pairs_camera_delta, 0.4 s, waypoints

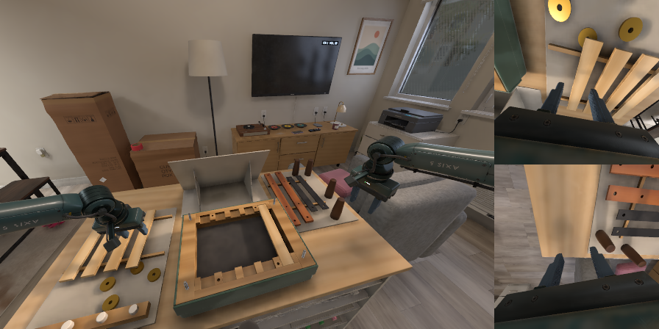R 382 130 546, 12 80 58, -49 -46 74, 50. L -375 229 552, -6 67 74, -98 12 -18, 48. Base. Camera 585, 0 -86 -52

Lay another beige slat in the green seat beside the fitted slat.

R: position x=+0 y=+1 z=+1 rotation rx=+0.0 ry=+0.0 rz=-0.2 | L: position x=-15 y=+33 z=+21 rotation rx=+0.1 ry=-0.1 rz=+0.2 | base forward=+0 left=+0 turn_left=+0.0
